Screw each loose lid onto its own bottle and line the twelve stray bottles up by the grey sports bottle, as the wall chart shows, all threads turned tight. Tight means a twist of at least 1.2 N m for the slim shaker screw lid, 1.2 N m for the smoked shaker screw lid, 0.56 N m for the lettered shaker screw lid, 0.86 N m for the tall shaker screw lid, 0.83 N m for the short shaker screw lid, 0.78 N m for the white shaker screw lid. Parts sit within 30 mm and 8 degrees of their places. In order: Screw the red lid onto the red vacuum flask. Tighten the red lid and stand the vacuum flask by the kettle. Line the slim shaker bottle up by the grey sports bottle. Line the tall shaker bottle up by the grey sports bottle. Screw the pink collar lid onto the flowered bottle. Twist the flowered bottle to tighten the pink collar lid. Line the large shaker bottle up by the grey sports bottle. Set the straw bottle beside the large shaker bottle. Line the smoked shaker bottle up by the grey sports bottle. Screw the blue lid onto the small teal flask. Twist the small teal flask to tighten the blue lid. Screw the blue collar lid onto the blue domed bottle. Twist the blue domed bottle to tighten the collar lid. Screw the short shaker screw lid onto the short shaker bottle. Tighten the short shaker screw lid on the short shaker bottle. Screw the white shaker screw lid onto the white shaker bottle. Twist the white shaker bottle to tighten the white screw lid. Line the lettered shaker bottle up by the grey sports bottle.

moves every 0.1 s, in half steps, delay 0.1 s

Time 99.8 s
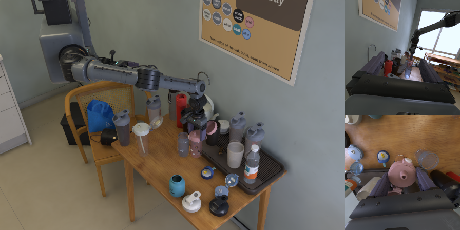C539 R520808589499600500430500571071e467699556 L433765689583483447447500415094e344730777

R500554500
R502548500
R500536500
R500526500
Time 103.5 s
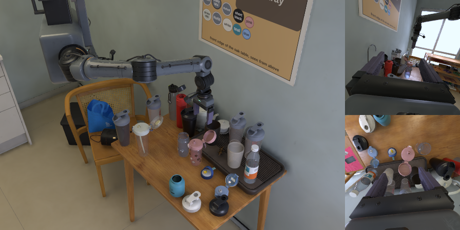C539 R527772584500600500439500579084e464684551 L433765689583483447447500416094e344729777

R500500500
hold
B501500500
B506500500
B517499500
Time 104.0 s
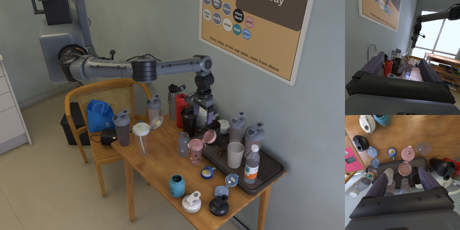C539 R527773584500600500439500579084e465684551 L433765689583483447447500416094e344729777

B529498501
B540496501
B549495501
B556495501
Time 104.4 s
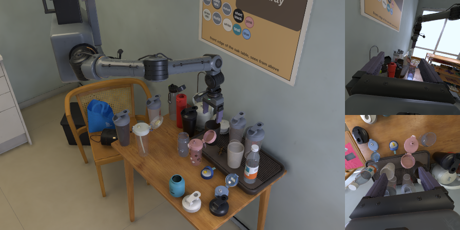C539 R544773587500600500439500579084e482684554 L450765691583483448447500415094e361729779

B561495501
B563494501
B563494501
B560495501
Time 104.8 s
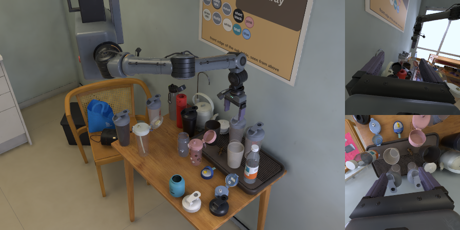C539 R572772591500600500438500579084e510684558 L478765695584483448447500415094e388730783

B556495501
B549496501
B540497501
B530497501
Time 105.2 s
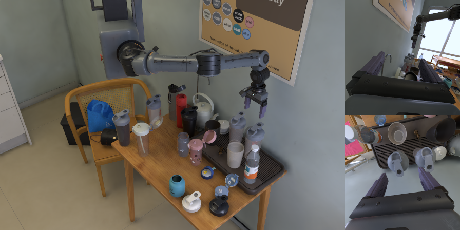C539 R595772595500600500438500578084e532684561 L500765699584483448447500415094e410729786

B518499501
B507501500
hold
hold
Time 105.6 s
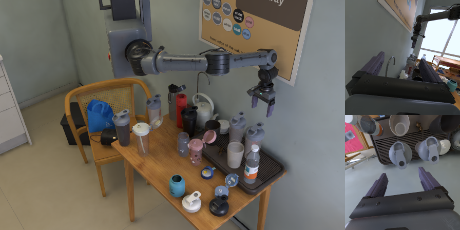C539 R599773596500600500438500578084e537684563 L504765700584483448447500415094e415729787

hold
hold
hold
hold
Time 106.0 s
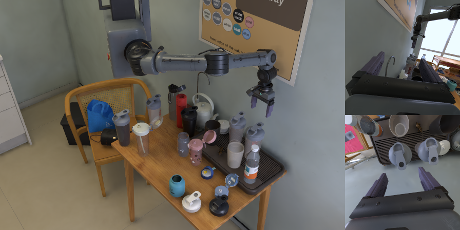C539 R599773596500600500438500578084e537684562 L504765700584483448447500415094e414729787

hold
R498510498500500500472
R497524495500498500500
R494544491500496500500
R492560488500494500500
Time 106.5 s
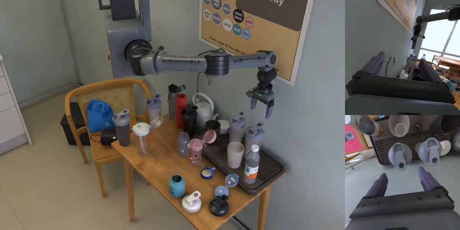C539 R599776595500600500437500578084e537686562 L504765700584483448447500415094e414729787

R492568490
R495564493500498498500
R499552496500498498500
R500540498
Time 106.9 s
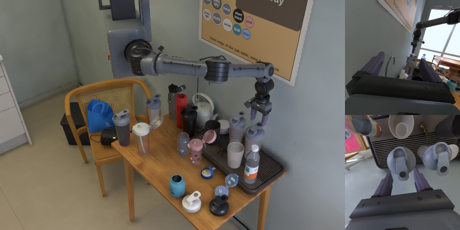C539 R597790593500600500435500576056e537694561 L504765700584483448447500415094e414729787

R502530502
R500520502
R500510500
hold
